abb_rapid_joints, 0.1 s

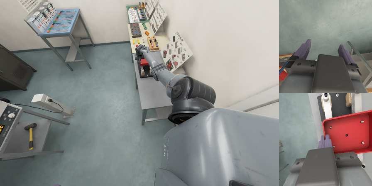R joints 21 47 42 37 -22 -61 36, 362 -877 950, 14 -36 -92, -93 -36 0, 4. L joints 29 -2 14 76 -33 -106 20, 579 275 971, 0 0 -100, 0 -100 0, 94. Torso joints 558. Base. Head -77 60. Camera 174 -65 1674, 11 -49 -87, -98 -22 0
T_ROB_R: MoveAbsJ [20.6,47.2,41.6,37.0,-22.3,-60.7,36.1], vmax, fine, tool0;
T_ROB_R: g_MoveTo 3.6;
T_ROB_L: MoveAbsJ [29.5,-2.3,14.0,75.6,-32.6,-106.4,20.3], vmax, fine, tool0;
T_ROB_L: g_MoveTo 94.0;
Set_torso [557.8];
Set_base [0.0,0.0,0.0];
Set_head [-77.4,60.2];

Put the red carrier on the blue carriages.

T_ROB_R: MoveAbsJ [20.6,47.2,41.7,37.0,-22.3,-60.7,36.1], vmax, fine, tool0;
T_ROB_R: g_MoveTo 19.6;
Set_head [-77.3,60.2];
